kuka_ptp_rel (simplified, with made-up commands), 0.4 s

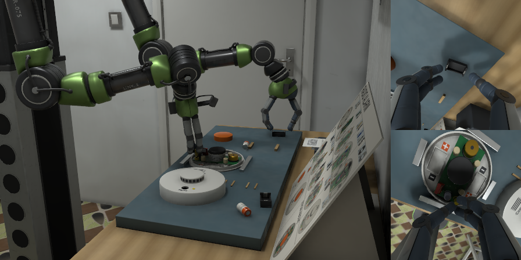R joints -23 -1 104 35 -101 85, 427 -24 68, 16 -3 -99, 53 -84 11, 0, tips 0 -8 145, 12 10 146, -12 3 145. L joints 8 14 83 -1 -62 -162, 613 272 62, -2 -18 -98, 93 37 -9, 48, tips 0 33 146, 12 -32 147, -12 -32 147. Torso joints 761. Base. Camera 798 -1022 431, -33 90 -28, 94 33 -3

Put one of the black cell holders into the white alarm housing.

R: PTP_REL {A1 -6.93, A2 -0.13, A3 0.64, A4 -11.50, A5 1.93, A6 3.29}
L: PTP_REL {A1 -0.14, A2 0.18, A3 -2.64, A4 0.32, A5 2.03, A6 -1.10}
L: GRIP(42.0)
L: SET_thumb({thumb_x 0.0, thumb_y -5.1, thumb_z 0.0})
L: SET_index({index_x 0.0, index_y 5.1, index_z 0.1})
L: SET_middle({middle_x 0.0, middle_y 4.6, middle_z -0.6})
